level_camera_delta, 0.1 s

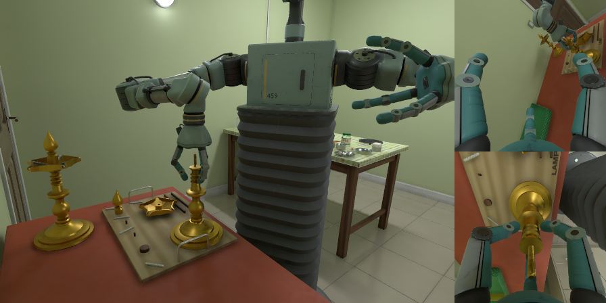R -90 258 703, 0 100 0, 99 0 10, 39, tips 0 -28 146, 24 14 146, -23 14 146. L 268 7 496, -98 10 17, 20 43 88, 142, tips 0 82 147, 71 -41 147, -71 -41 147. Base. Camera 459, 0 25 97, 100 -1 0

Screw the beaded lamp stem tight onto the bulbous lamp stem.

R500500501500438500504t500498501i502501500m498501501 L500500500500500500500 B500500500
